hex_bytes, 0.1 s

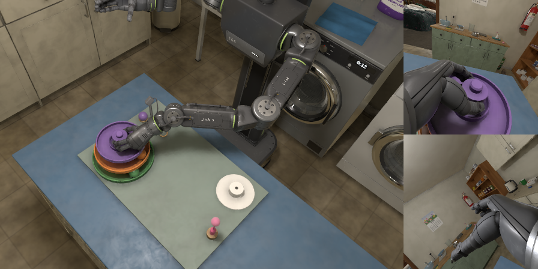R -204 606 852, -33 0 -94, -92 -21 32, 81, tips 13 -10 103, 18 89 104, 3 90 105, -11 90 102, -24 88 86. L -195 944 643, -76 58 30, 37 0 93, 43, tips 13 -11 104, 20 -66 105, 5 -67 105, -8 -35 47, -18 -35 43. Base. Camera 1076, 7 81 58, 100 -8 0

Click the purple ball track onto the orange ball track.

8047FC7FD8008008000008008008008008008008008008008008008008008008007FD80B7FB8017E4807A59800800800800800800800800800800800800800800800800800800
